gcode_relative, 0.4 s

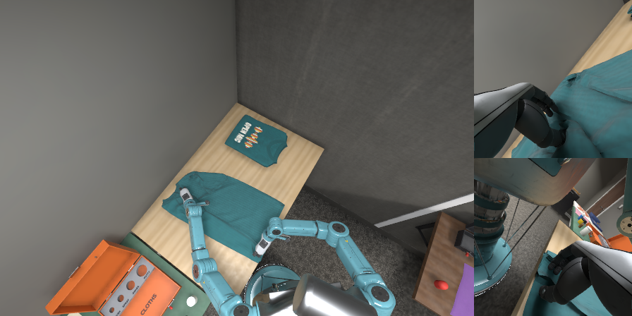R 318 99 23, 0 0 -100, -65 76 0, 35, tips 15 22 124, 21 72 125, 4 72 125. L 674 483 28, 24 13 -96, -85 -46 -27, 39, tips 16 -18 124, 21 -72 125, 4 -72 126. Base. Camera 246 220 1385, 42 -4 -91, -14 -99 -2

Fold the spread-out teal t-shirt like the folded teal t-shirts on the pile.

T1 G91 G1 X1.8 Y-1.4 Z29.8 A0.0 B0.0 C0.0 S35.3
T2 G91 G1 X2.0 Y-1.2 Z31.9 A0.0 B0.0 C0.0 S36.8
T2 M100 (thumb) -0.8 -3.8 0.4
